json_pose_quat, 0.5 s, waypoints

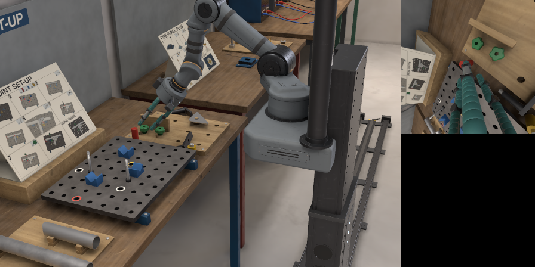R 647 -103 89, 63 13 -77, -20 -92 -33, 48. Base. Camera -300 1414 917, 38 -81 -45, -91 -41 -4
{"arm": {"position": [0.647, -0.103, 0.089], "rotation": [0.124, -0.927, 0.152, -0.319], "gripper": 0.048}, "base": [0.000, 0.000, 0.000]}

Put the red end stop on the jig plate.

{"arm": {"position": [0.691, -0.097, 0.043], "rotation": [0.120, -0.928, 0.150, -0.320]}}
